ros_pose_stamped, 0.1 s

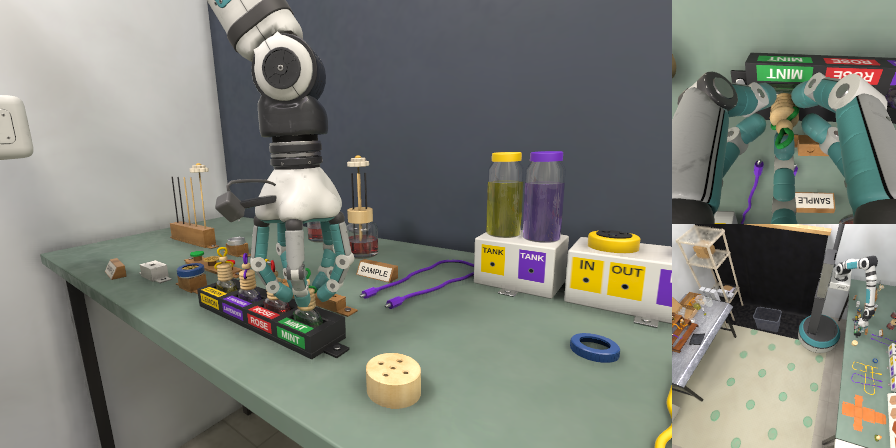R 354 -411 72, 0 0 -100, 79 62 -1, 31, tips 0 -24 146, 23 -7 146, 14 19 147, -14 19 147, -22 -7 147. Base. Camera 50 -743 249, 72 66 -21, 66 -75 -5
pose: {position: {x: 0.3537, y: -0.4106, z: 0.0723}, orientation: {x: -0.437, y: -0.900, z: 0.002, w: 0.002}}
gripper: {position: 0.0311}
thumb: {thumb_x: 0.0000, thumb_y: -0.0236, thumb_z: 0.1465}
index: {index_x: 0.0226, index_y: -0.0073, index_z: 0.1464}
middle: {middle_x: 0.0139, middle_y: 0.0189, middle_z: 0.1469}
ring: {ring_x: -0.0137, ring_y: 0.0193, ring_z: 0.1468}
little: {little_x: -0.0224, little_y: -0.0075, little_z: 0.1467}
base: {forward: 0.0000, left: 0.0000, turn_left: 0.000}

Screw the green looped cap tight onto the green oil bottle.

pose: {position: {x: 0.3538, y: -0.4109, z: 0.0656}, orientation: {x: -0.418, y: -0.908, z: 0.003, w: 0.002}}
gripper: {position: 0.0313}
thumb: {thumb_x: 0.0000, thumb_y: -0.0233, thumb_z: 0.1465}
index: {index_x: 0.0228, index_y: -0.0072, index_z: 0.1463}
middle: {middle_x: 0.0135, middle_y: 0.0190, middle_z: 0.1465}
ring: {ring_x: -0.0134, ring_y: 0.0189, ring_z: 0.1462}
little: {little_x: -0.0222, little_y: -0.0075, little_z: 0.1462}
